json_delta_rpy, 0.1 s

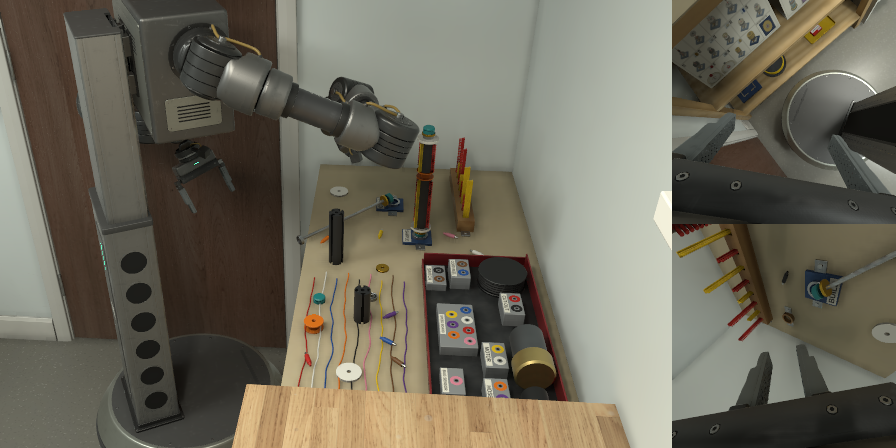R 535 -84 964, 72 23 -66, -69 29 -66, 30. L 134 105 807, 30 -34 -89, -95 -18 -25, 110. Base. Camera -273 -1612 1814, 35 77 -53, 91 -41 1

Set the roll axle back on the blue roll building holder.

{"right": {"position": {"x": -4.8, "y": -0.8, "z": -10.8}, "rotation": {"roll": 4.6, "pitch": 2.0, "yaw": -5.6}}}
